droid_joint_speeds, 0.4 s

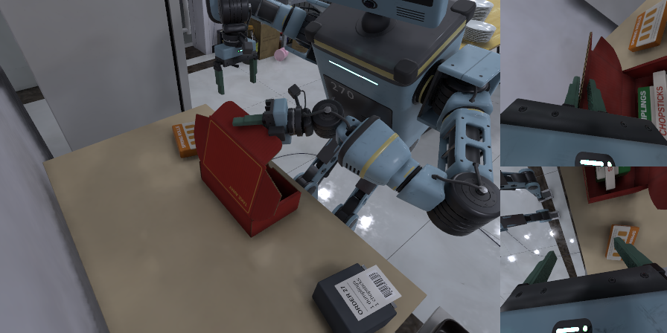R joints 149 55 -98 121 -66 90 -24, 415 -221 228, -1 9 -100, 100 -1 -1, 108. L joints 109 35 -79 121 24 -43 -16, 550 -32 246, 65 -72 -23, -31 2 -95, 16. Torso joints 352. Base. Camera 906 439 684, -46 -55 -70, -79 62 3

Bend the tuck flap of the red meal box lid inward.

[0.00, 0.00, 0.00, 0.00, 0.00, 0.00, 0.00, 0.02, -0.37, 0.00, 0.09, 0.05, -0.81, 0.12, -0.03, 0.91, 0.000, 0.000, 0.000, 0.000]
